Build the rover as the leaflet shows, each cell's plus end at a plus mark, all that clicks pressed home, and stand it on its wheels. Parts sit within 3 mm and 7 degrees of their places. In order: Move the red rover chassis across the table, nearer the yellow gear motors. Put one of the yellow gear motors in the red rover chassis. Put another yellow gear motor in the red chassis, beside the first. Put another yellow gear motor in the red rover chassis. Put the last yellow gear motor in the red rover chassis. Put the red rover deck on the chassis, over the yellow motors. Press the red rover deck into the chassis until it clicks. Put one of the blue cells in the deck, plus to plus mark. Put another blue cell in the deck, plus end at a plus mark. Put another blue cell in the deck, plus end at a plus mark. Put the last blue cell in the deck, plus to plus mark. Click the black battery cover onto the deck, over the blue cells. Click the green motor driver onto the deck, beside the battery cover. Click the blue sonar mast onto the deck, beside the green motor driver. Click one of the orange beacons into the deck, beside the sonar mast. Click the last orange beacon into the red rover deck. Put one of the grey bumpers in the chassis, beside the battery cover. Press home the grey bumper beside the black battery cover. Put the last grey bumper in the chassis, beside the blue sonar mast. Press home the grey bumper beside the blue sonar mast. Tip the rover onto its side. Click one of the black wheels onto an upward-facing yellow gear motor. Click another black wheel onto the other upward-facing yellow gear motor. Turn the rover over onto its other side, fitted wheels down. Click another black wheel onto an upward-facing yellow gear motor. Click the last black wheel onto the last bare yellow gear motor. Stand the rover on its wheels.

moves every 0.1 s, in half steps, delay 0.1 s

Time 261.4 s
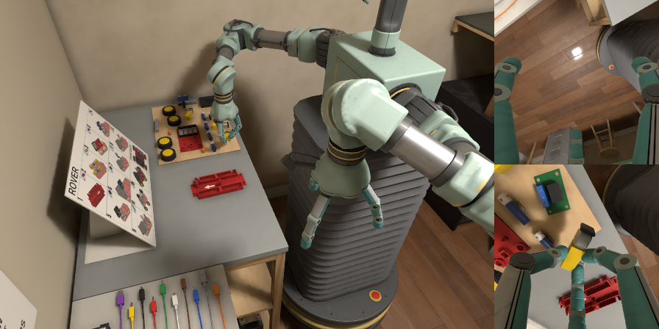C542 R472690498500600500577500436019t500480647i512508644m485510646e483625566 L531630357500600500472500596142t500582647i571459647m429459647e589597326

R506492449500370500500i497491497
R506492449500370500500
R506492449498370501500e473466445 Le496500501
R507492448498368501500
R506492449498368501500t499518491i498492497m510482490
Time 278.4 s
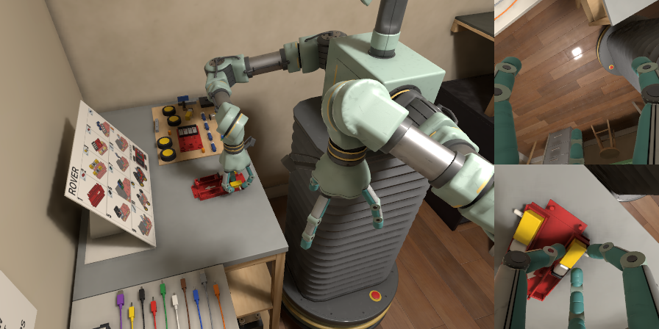C542 R482701450501600501541501409034t500475646i522512646m479512646e471639519 L531630357500600500472500596142t500582647i571459647m429459647e589597326

R501452504t500498500i503502501m498501500
R497434517i502501500m497501500
R494428536t500498500i501501500
R488446573
R480470607500502500500m499501500
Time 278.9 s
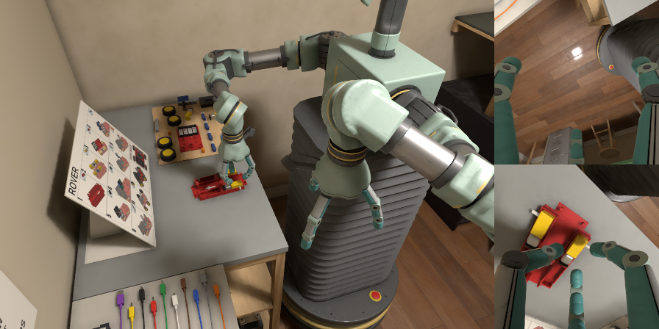C542 R481691455500600501541501409039t500472646i524514647m476513646e470632524 L531630357500600500472500596142t500582647i571459647m429459647e589597326

R477490634
R475500645
R475502648500502500500
R475502648
R473502649
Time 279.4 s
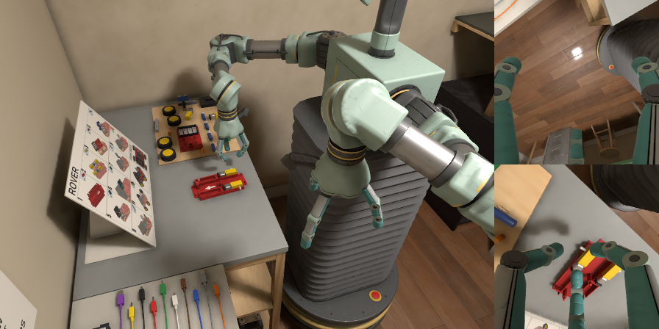C542 R476690482500600501539500408040t500472646i524514647m476514646e476630552 L531630358500600500472500596142t500582647i571459647m429459647e589597326

R473502649
R473502649500502500500
R473502649
R475502648
R475502648e588482600
